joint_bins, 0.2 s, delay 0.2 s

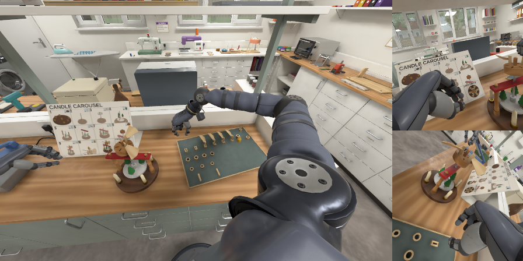R joints 71 72 -76 101 100 -55 -31, 516 -316 171, 0 -3 -100, 59 81 -3, 16, tips 15 25 125, 15 69 125, 7 43 74, -10 40 66, -21 39 59. L joints 65 33 -54 52 123 -61 -42, 685 152 212, -9 -62 -78, -69 60 -40, 5, tips 15 -37 125, 21 -57 126, 4 -57 126, -12 -57 122, -28 -60 109. Torso joints 781. Base. Head -41 43. Camera 112 -55 637, 55 -48 -68, -66 -75 0

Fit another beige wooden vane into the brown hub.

113 135 130 111 151 126 81 42 128 128 128 128 128 128 128 128 128 128 128 128 128 128 128 128 128 128 128 128 128 128 14 128 128 128 128 128 128 128 128 128 128 128 128 128 128 128 128 128 128 128 128 128
